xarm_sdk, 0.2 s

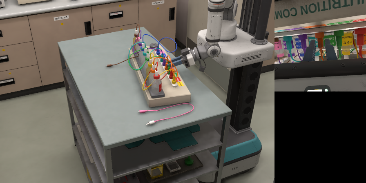R 469 144 91, 87 -33 -36, 37 93 2, 22. Base. Camera 1173 1487 924, -30 -78 -55, -92 38 -3
arm.set_servo_cartesian([468.7, 144.4, 91.2, 176.7, 69.1, 155.5])
arm.set_gripper_position(168)
base.move(0.0, 0.0, 0.0)

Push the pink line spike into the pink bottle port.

arm.set_servo_cartesian([442.5, 163.4, 101.5, 178.8, 69.1, 159.5])
base.move(-0.1, 0.0, 0.0)
